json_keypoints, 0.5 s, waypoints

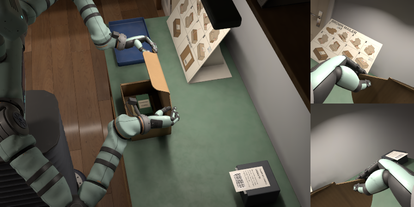R 588 -145 983, 56 77 -31, 81 -59 0, 5, tips 12 28 105, 18 46 107, 4 46 106. L 579 153 982, 60 -73 -31, -77 -63 0, 7, tips 13 -30 104, 18 -46 106, 3 -52 105. Base. Camera 363 -1068 2095, 12 65 -75, 98 -19 -1
{"right": {"points": [520.1, -237.0, 1020.3, 577.6, -137.6, 983.2, 598.1, -152.7, 983.2], "thumb": [12.5, 28.2, 105.2], "index": [17.9, 46.4, 106.7], "middle": [3.6, 46.2, 105.8]}, "left": {"points": [507.0, 241.5, 1019.3, 569.1, 144.8, 982.0, 589.9, 161.9, 982.1], "thumb": [12.9, -29.6, 104.4], "index": [17.8, -46.1, 106.1], "middle": [3.2, -52.0, 105.5]}, "base": [0.0, 0.0, 0.000]}

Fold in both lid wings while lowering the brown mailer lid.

{"right": {"points": [520.5, -236.0, 1020.0, 580.1, -138.2, 982.8, 596.2, -150.1, 982.8], "thumb": [16.5, 60.3, 89.0], "index": [16.1, 26.6, 96.6], "middle": [4.4, 37.5, 100.2]}, "left": {"points": [507.1, 241.3, 1019.2, 571.9, 146.8, 981.9, 587.3, 159.5, 982.0], "thumb": [15.1, -50.2, 95.5], "index": [16.3, -31.2, 98.6], "middle": [3.4, -43.6, 102.0]}}
